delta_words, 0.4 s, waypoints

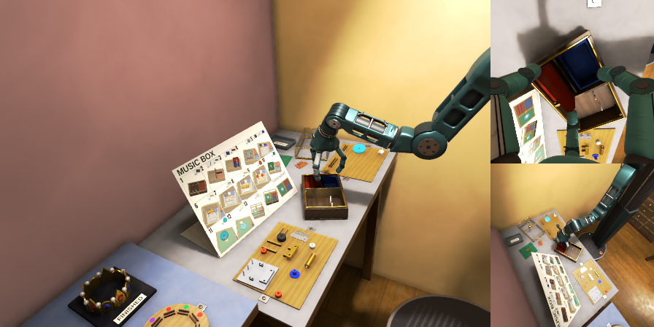R 223 643 1063, 1 100 1, 41 1 -91, 88, tips 0 -57 153, 41 24 152, -46 27 153. Base. Camera 734, -5 48 87, 99 10 0

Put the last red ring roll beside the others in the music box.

R right 2 down 5 away 1 tipaway 0 close 15t500504500i500500500m504495500
